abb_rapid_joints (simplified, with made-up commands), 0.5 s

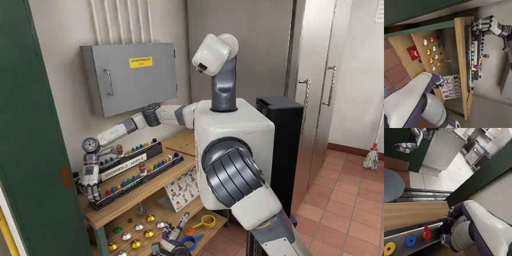R joints 80 48 -99 73 -54 62 98, 569 -243 50, 0 -1 -100, -7 100 -1, 19, tips 14 30 124, 24 64 125, 6 64 125, -9 40 62, -21 40 56. L joints -36 8 -15 122 77 -64 45, 215 -46 53, -29 -92 25, -64 38 66, 96, tips 15 12 123, 21 -106 124, 4 -106 125, -13 -107 122, -28 -104 102. Torso joints 691. Base. Camera 177 641 662, -5 -94 -34, -100 7 -4
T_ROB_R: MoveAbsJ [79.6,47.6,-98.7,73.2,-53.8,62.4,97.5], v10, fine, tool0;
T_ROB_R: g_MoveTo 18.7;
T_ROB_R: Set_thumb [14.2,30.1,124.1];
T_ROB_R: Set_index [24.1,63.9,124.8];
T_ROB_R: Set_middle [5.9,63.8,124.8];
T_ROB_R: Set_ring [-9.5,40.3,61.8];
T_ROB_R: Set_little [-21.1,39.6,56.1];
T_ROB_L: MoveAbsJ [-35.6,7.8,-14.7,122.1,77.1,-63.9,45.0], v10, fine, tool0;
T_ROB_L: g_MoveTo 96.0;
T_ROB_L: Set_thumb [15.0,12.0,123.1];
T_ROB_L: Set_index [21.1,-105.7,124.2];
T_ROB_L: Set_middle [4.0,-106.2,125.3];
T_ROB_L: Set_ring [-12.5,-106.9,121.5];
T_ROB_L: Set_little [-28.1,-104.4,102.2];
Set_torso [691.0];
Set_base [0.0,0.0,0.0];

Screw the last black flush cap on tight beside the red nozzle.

T_ROB_R: MoveAbsJ [90.5,55.0,-116.2,91.8,-68.2,30.6,145.1], v150, fine, tool0;
T_ROB_R: g_MoveTo 4.0;
T_ROB_R: Set_thumb [16.6,47.6,118.7];
T_ROB_R: Set_index [22.8,56.7,122.4];
T_ROB_R: Set_middle [5.7,55.7,121.7];
T_ROB_R: Set_ring [-10.4,41.3,57.3];
T_ROB_R: Set_little [-20.8,40.4,52.0];
T_ROB_L: MoveAbsJ [-35.6,7.8,-14.6,121.7,77.4,-63.8,44.6], v10, fine, tool0;
Set_torso [693.2];
Set_base [0.1,0.1,0.0];
